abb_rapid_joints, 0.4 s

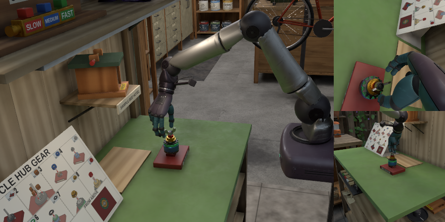R joints -10 35 -18 84 44 64 -100, 572 66 135, -4 -13 -99, 26 96 -14, 52, tips 15 14 124, 23 80 125, 6 80 125, -10 40 66, -21 39 60. Torso joints 673. Base. Camera 157 1264 770, 30 -87 -40, -95 -29 -7
MoveAbsJ [-10.3,34.7,-18.4,84.3,44.4,64.2,-99.8], vmax, fine, tool0;
g_MoveTo 51.6;
Set_thumb [14.9,13.5,124.3];
Set_index [23.3,80.2,125.5];
Set_middle [6.3,80.0,125.3];
Set_ring [-9.9,40.1,66.3];
Set_little [-21.3,39.2,59.8];
Set_torso [672.7];
Set_base [0.0,0.0,0.0];

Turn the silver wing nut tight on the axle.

MoveAbsJ [-12.0,34.2,-18.5,86.5,43.0,62.0,-98.9], vmax, fine, tool0;
g_MoveTo 51.9;
Set_thumb [15.1,12.9,124.3];
Set_middle [6.3,80.1,125.3];
Set_ring [-9.9,40.2,66.3];
Set_little [-21.5,39.2,59.8];
Set_base [-0.1,0.0,0.0];
